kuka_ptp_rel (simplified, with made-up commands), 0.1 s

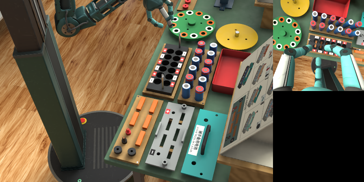R joints -10 -14 134 17 -67 134, 409 60 200, 41 -12 -91, -62 -76 -18, 41, tips 0 -29 153, 25 14 152, -25 14 152. Torso joints 803. Base. Camera 284 -1134 1114, -2 67 -74, 100 -6 -8

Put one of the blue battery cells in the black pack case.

PTP_REL {A1 -0.05, A2 -0.18, A3 0.21, A4 -0.04, A5 0.04, A6 0.03}
GRIP(41.1)
SET_base({forward 4.8, left -0.1, turn_left -1.74})
